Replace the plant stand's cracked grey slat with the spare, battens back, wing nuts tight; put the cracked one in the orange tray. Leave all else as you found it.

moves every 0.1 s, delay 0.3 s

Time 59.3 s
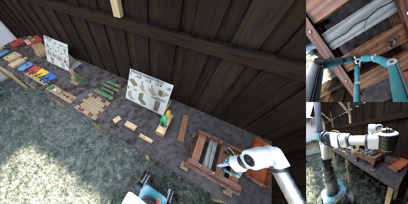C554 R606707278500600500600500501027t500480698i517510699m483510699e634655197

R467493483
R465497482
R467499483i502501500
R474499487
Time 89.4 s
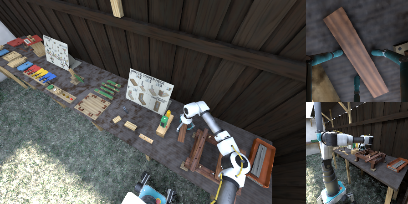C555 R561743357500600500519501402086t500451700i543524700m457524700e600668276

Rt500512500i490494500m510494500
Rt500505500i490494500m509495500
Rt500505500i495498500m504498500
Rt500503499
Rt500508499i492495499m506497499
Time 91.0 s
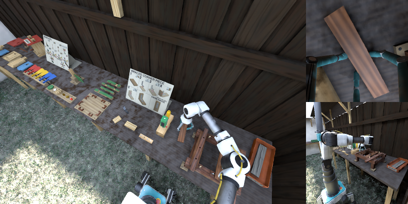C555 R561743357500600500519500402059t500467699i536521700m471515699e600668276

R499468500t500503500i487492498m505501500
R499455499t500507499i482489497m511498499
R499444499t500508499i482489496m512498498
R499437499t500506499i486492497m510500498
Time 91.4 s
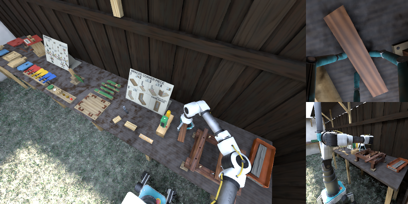C555 R561739357500600501519501402062t500466699i536520700m469517699e600665276

R498433499t500503499i489493498m506502499
R501435495t500501500i491494499m503503500
R505441488499501500500t501500500i492495499m501503500
R512453476499502500500i493496499m500503500
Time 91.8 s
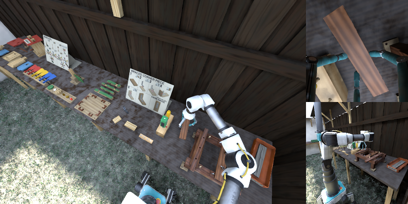C555 R561719357500600501519501402059t500467699i537520700m471516699e600655276

R518467462500504500500t500499500i493497499m500502500
R524480451500504500500e537493462
R528490445500505500500t500502499i490494498m504501499
R530496442499505500500t500505499i484491497m508500499
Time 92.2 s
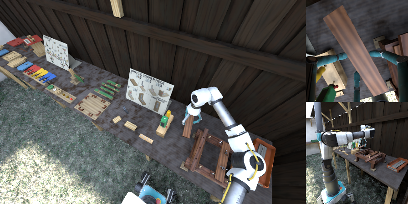C555 R565702350500600501517501401062t500466699i537520700m469517699e605647271

R530498441499505500500t500507498i482489496m510498498e537499447
R530499440499505500500t500507499i482489496m511498498e534494443
R529498440499505500500i485491497m510499498e530495442
R528498442499505500500t500505500i486492498m508501499e526500443
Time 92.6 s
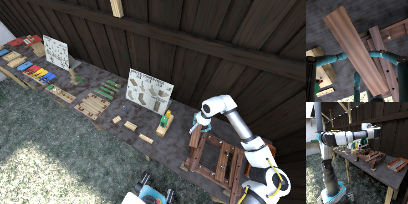C555 R575699330500600501511501401060t500466699i536520700m470517699e619647254

R527499444498505500500t500503500i488493498m505503500e523504443
R525502451499504500500t500501500i490494498m503503500
R519507461499504500500t501500500i491495499m502502500
R512516474t500499500i493495499m501502500
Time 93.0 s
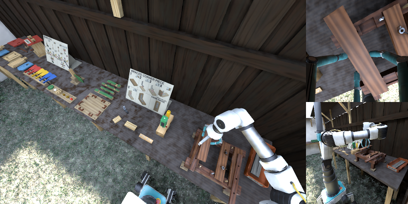C554 R586700311500600501505501400059t500468699i536521700m471517699e629646235

R506527486i493496499m500502500
R502530494
R500525498t500501500i491495499m502502500
R499515499t500504499i485491497m506500499
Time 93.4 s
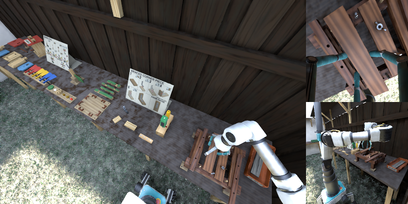C554 R591705300500600501502501400061t500466699i537521700m470517699e632649223

R498507499t500505499i484490497m508500499
Ri488492498
R498499500t500503500i489493498m507501499
Rt500502500i490494498m505502499
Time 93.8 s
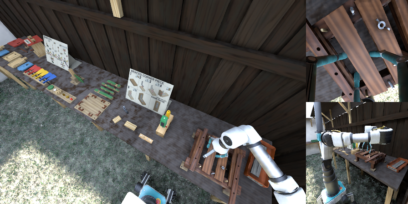C554 R592712300500600500502500400060t500467699i536520700m470517699e633652222

Ri490495498m504502499
Rt500501500i491496499m502502500
R498501500
R498503500i491494499m504502500
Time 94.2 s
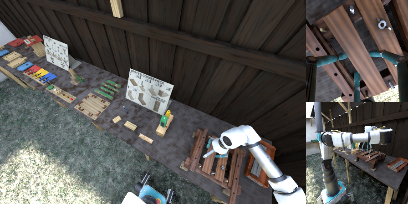C554 R591712300500600500502500400061t500466699i537520700m470517699e633652222

R497506500i491494498
R498506500
Rm503501500
Ri491496499
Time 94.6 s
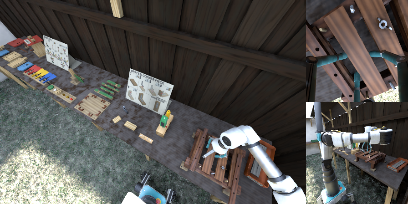C554 R591713300500600500502500400061t500466699i537520700m470518699e633653222

hold
hold
Rt500501500i495498500m501501500
Rt500499500i500499500m500499500
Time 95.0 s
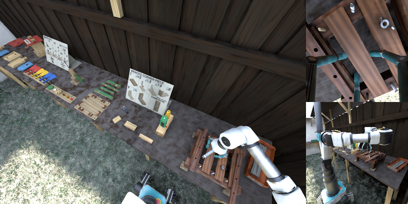C554 R591715300500600500502500400061t500466699i537521700m470518699e633653222

R499498500i501500500m499501500
R499497500t500498500i501501500m498501500
R499493500t500497500i502501500m498502500
R498487500t500497500i502501500m497502500
R496477501t500491500i505503500m493505500
R492469503t500502500i497499499m502499500
R483469508500501500500i492497499
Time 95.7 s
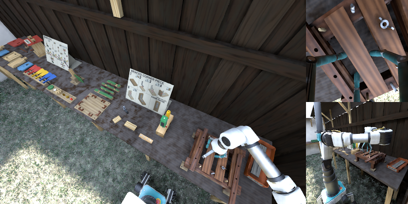C554 R591713300500600500502500400066t500463699i539522700m468518699e633652222

R474474513t500505500i489495500m504497500e493485523
R467483517500501500500t500502500i497499500m503498500e491489529
R465491518500502500500t500507499i494496499m509495499e490492530
R470496515t500501500i499499500m501500500
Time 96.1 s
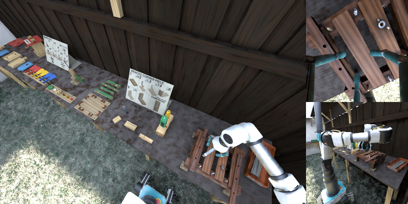C554 R588704302500600501501501400063t500464699i535521699m468519699e631648228

R479498511500501500500
R488499505
hold
Rm499500500
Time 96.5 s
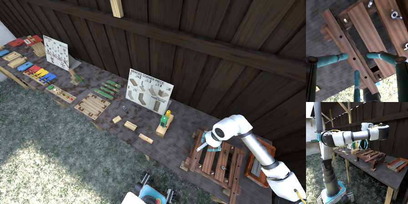C554 R578701307500600500499500400054t500467699i530518699m473516699e628646237

hold
hold
R499503500
R499508500
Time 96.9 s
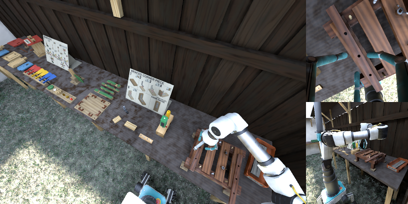C554 R576701308500600500499500400058t500465699i531518699m470518699e628646238

R498517500
R498523500
R498522500
R499517499
R499509499
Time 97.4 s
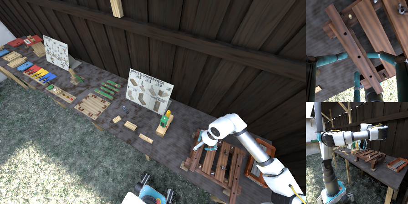C554 R576705308500600500499500400058t500465699i531518699m469518699e628648238

hold
hold
Rt500503500i498498500m502499500
Rt500508500i493496500m507496500
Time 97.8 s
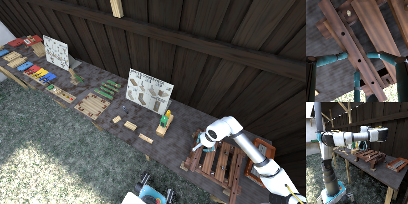C554 R576711308500600500499500400058t500465699i531518699m469518699e628650237

Rt500512500i490494500m510494500
Rt500512500i489494500m510494500
Rt500502500i497498500m503499500
Rt500505499i492496498m507496498
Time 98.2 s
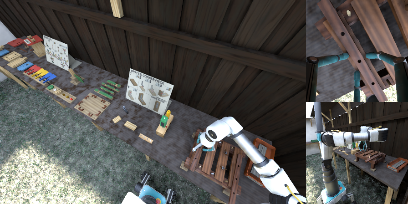C554 R576711308500600500499500400043t500473699i525514699m475514699e628650237

Rt500507497i489494496m509495497
hold
R498499500t500507498i488492496m508498498
Rm507501499
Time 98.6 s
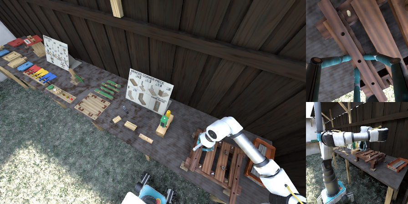C554 R576711308500600500499500400031t500479699i521513699m482509698e628650237

Ri489492497m507502499
hold
Ri489491497m507503499
R499497499
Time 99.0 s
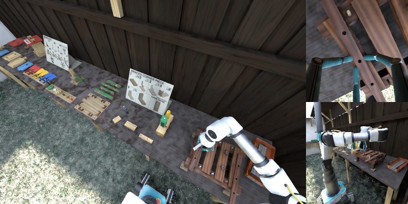C554 R576711308500600500499500400028t500482698i521513699m484507698e628650237

R499492499
R499483500
R499473500500501500500i487493496m505497498
R502471500500505500500
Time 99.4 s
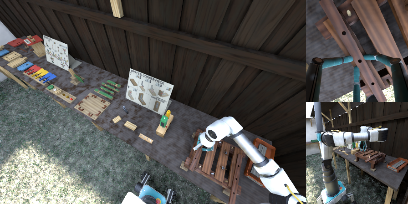C554 R576711308500600500499500400028t500482698i523512700m485508698e628650237

R507477500500510500500
R514486501500518500500
R521493502500526500500m506501499
R527497502499533499500
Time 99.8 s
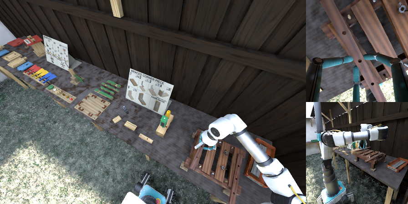C554 R577702308499600501494501400027t500482698i522513700m485506697e628647237

R531498503500538499500
R532499503500541499500
R534499503500542500500i489491496m506502499e504497486
R534499503500542500500
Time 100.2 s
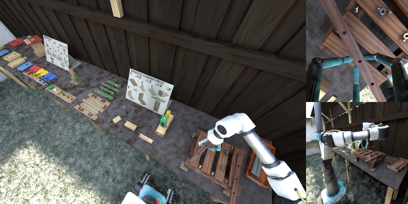C554 R586701309500600500459500409027t500483698i522513700m485506697e629646234

R534498503500542499500
R533498503500542499500
R533499503500541499500
R530499503500538499500
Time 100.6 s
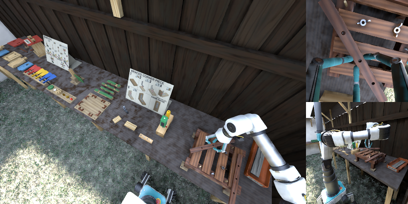C554 R598701311500600500420500440027t500483698i522512700m486506697e630645230

R526499502500532499500
R519498501501525499500
R513498501501517500500
R507498500500510500500
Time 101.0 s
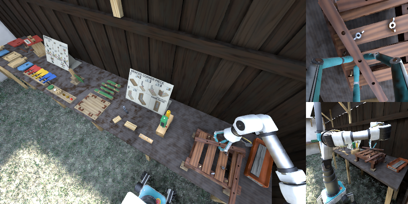C554 R609701312500600500402500482026t500483698i523512700m486506697e631646228

R502499500500505500500
R499499500
hold
hold
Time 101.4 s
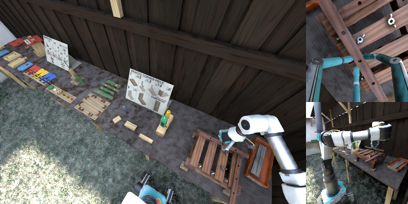C554 R613701312500600500400500498026t500483698i523512700m486506697e631646227

R501498504t500504499m506503499
R503499508
R506500514
R508502518i486493496m504498498
R507505516
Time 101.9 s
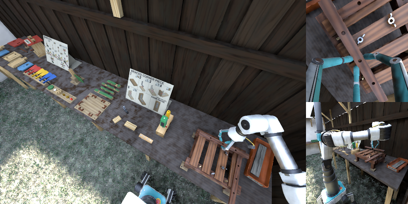C554 R613701313500600500400500498027t500483698i523512700m486507697e631646228

R504509510
R502512504i488492496m505501499
R500513501
R499513500
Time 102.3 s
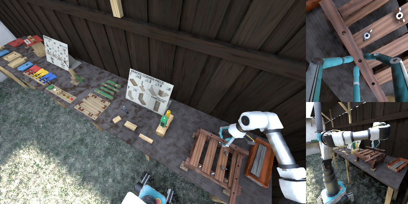C554 R616703318500600500400500498026t500483698i522513700m485505697e630646232

R498513500
R498512500
R499511500
R499507500
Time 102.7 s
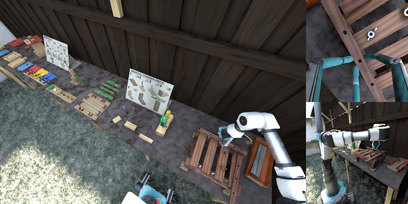C554 R617708319500600500400500498026t500483698i522513700m485505697e630648232

hold
hold
Rt500503500i490494498m504501500
R499498500t500501500i497498499m501500500
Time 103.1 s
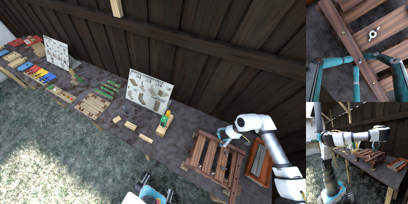C554 R617711319500600500400500498026t500483698i523512700m486506697e630650232

Rt500499500i501500500m499500500
R498497499t500498500i501501500m499501500
R498493499t500498500i501501500m498501500
R498487499500499500500t500500499i499499500m500501500
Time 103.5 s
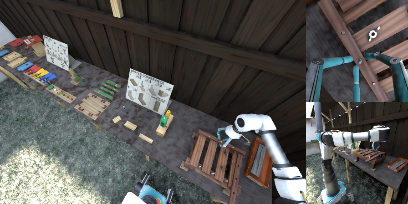C554 R617711319500600500400500498027t500483698i524513700m486506697e630650232

R499479497500498500500t500498500i502501500m498502500
R499474493500495500500t500490501i506504500m490507501
R499476484500488500500t500485502i508506500m486509502e503490487
R500483474500480500500t500488501i505504499m488508501
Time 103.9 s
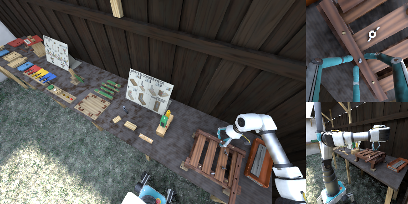C554 R617709319500600500400500498030t500481697i524513700m485507697e630648232

R500491462500470500500t500493501i501501500m494505501
R501496453500462500500
R501498444500455500500i499499500
R502499439499451500500m499501500
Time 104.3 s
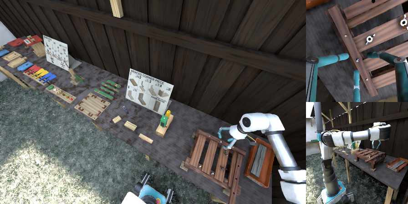C554 R617702313500600500402500481056t500467699i531518700m471516699e632646224

R502498436499449500500
R502498436499448500500
R501499439499451500500
R500499445499455500500
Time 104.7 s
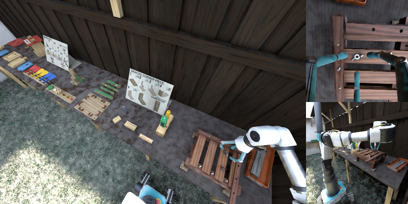C554 R618702294500600501425501434058t500465700i530517700m470518699e634648206

R500499454499463500500
R500498463499470500500
R500498474500478500500
R499499483500486500500
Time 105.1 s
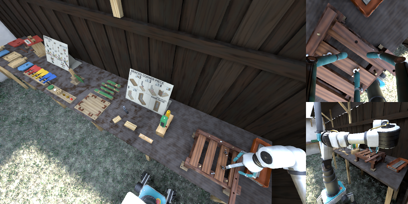C554 R619702274500600501473501404058t500465700i530517700m469518699e633651187

R499499491499492500500
hold
hold
R498499500500500500500
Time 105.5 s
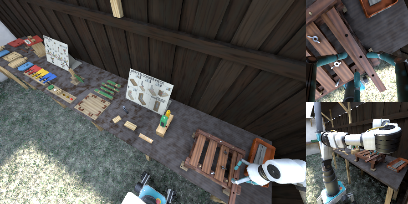C554 R619702265500600501498501400058t500465700i530517700m469518699e631652180

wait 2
R499503500
R499508500
R499516500
R498522499
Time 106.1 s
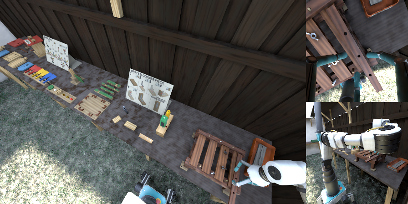C554 R619702265500600500500500400058t500465700i530517700m469518699e632652180

R498522499
R498517499
hold
R499503500
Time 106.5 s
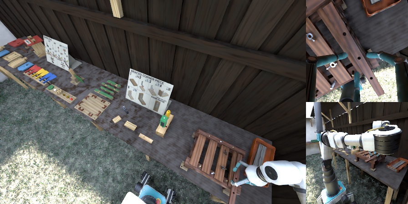C554 R619708265500600500500500400058t500465700i530517700m469518699e631653179

hold
Rt500503500i497499500m502499500
Rt500509500i492496500m507496500
Rt500513500i489494500m510494500
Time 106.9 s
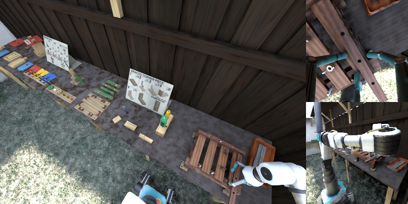C554 R619711265500600500500500400058t500465700i530517700m469518699e631654178

Rt500512500i489494500m510494500
Rt500506500i496497500m504498500
Rt500500499i500500499m504498500
Rt500504499i495497498m503499499
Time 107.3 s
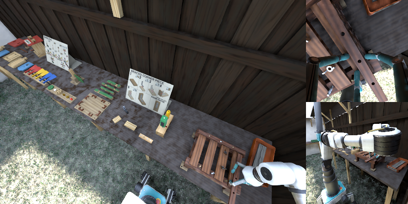C554 R619711265500600500500500400038t500476700i522513700m477513699e631654178

Rt500508498i489493497m508496498
Rt500506499i491495498m504498499
Rt500505499i490494498m505498499
Ri489493497m504501499
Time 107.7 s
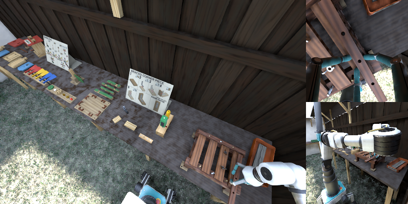C554 R619711265500600500500500400032t500480699i521513700m481510699e631654178

Rm505501499
Ri490493497
hold
hold
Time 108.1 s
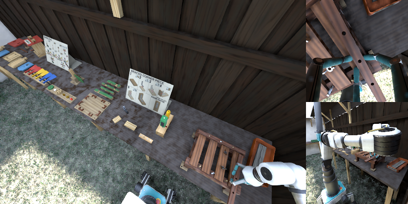C554 R619711265500600500500500400030t500481699i521513700m482509699e631654178

R498494500i491493497m505502499
R498487500e500495498
R498477500500499500500
R498471500500498500500
R494474501500492500500i490492497m505502499
R490481503500485500500t500504499i488492497m506502499
